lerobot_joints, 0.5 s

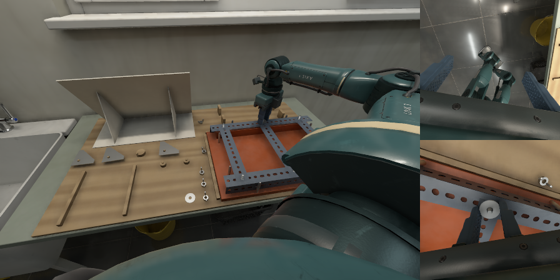R joints 77 87 -82 84 -91 85 -3, 384 -571 89, -1 -1 -100, 1 -100 1, 30. L joints 170 86 -135 126 -65 115 -98, 278 366 289, 1 0 -100, 62 -78 1, 110. Torso joints 424. Base. Head -39 43. Camera 94 -52 487, 57 -46 -68, -63 -78 0
{"right_j1.pos": 77.3, "right_j2.pos": 86.6, "right_j3.pos": -82.3, "right_j4.pos": 84.3, "right_j5.pos": -90.7, "right_j6.pos": 85.4, "right_j7.pos": -2.9, "right_grip.pos": 27, "left_j1.pos": 169.8, "left_j2.pos": 86.1, "left_j3.pos": -134.6, "left_j4.pos": 125.7, "left_j5.pos": -64.7, "left_j6.pos": 114.9, "left_j7.pos": -98.2, "left_grip.pos": 100, "t1.pos": 423.8, "forward.pos": 0.0, "left.pos": 0.0, "turn_left.pos": 0.0, "pan.pos": -38.9, "tilt.pos": 43.0}

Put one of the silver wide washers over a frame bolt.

{"right_j1.pos": 76.7, "right_j2.pos": 86.6, "right_j3.pos": -82.4, "right_j4.pos": 84.2, "right_j5.pos": -90.5, "right_j6.pos": 84.4, "right_j7.pos": -3.0, "right_grip.pos": 41, "left_j1.pos": 169.8, "left_j2.pos": 86.1, "left_j3.pos": -134.6, "left_j4.pos": 125.7, "left_j5.pos": -64.7, "left_j6.pos": 114.9, "left_j7.pos": -98.2, "left_grip.pos": 100, "t1.pos": 423.8, "forward.pos": 0.2, "left.pos": -0.1, "turn_left.pos": 0.0, "pan.pos": -39.0, "tilt.pos": 43.0}
